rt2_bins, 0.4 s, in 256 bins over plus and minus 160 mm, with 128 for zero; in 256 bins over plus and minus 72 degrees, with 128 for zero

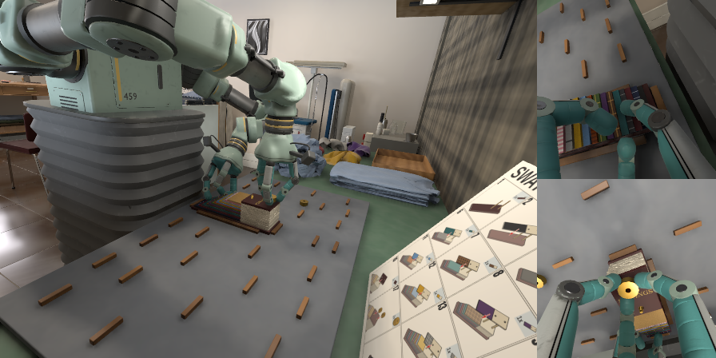R 484 13 97, 0 1 -100, -79 -61 0, 20, tips 0 -16 146, 16 10 146, -16 10 146. L 302 16 50, 1 -75 -66, -99 -9 9, 9, tips 0 0 146, 16 -10 109, -16 -9 108. Base. Camera 693 -482 330, -39 86 -34, 90 44 8

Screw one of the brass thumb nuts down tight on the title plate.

0 128 127 128 128 128 38 246 128 128 128 128 128 128 129 127 128 128 128 128 128 128 128 231 128 128 128 128 128 128 128 128 128 128 128 128
